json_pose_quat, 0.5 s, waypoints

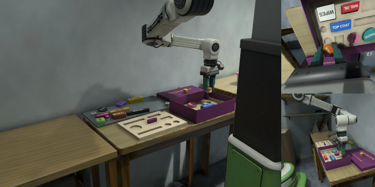R 646 -310 100, 0 0 -100, -21 98 0, 34. Base. Camera -523 523 535, 89 -33 -31, -36 -93 -2
{"arm": {"position": [0.646, -0.310, 0.100], "rotation": [0.000, 0.108, -0.994, -0.002], "gripper": 0.034}, "base": [0.000, 0.000, 0.000]}

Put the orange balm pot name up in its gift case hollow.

{"arm": {"position": [0.648, -0.310, 0.067], "rotation": [-0.001, 0.108, -0.994, 0.000], "gripper": 0.031}}
